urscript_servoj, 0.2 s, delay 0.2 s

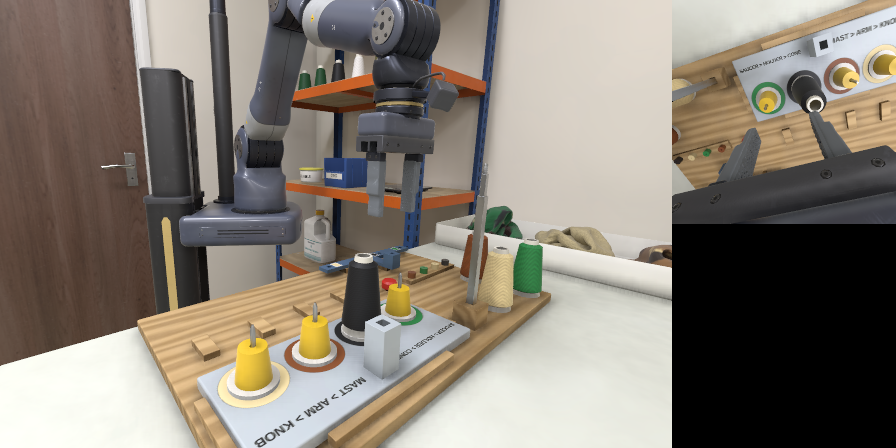R joints 65 45 64 -1 71 -8, 290 -491 216, -1 0 -100, -84 -55 1, 60. Torso joints 546. Base. Camera 150 -935 284, 13 97 -21, 99 -13 2
servoj([1.1268, 0.7880, 1.1207, -0.0119, 1.2425, -0.1339])
rq_move(116)
set_torso([0.546])
set_base([0.000, 0.000, 0.0000])

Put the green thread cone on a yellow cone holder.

servoj([0.9094, 0.7914, 1.0604, -0.0040, 1.2995, 0.0803])
set_base([0.000, 0.000, -0.0001])
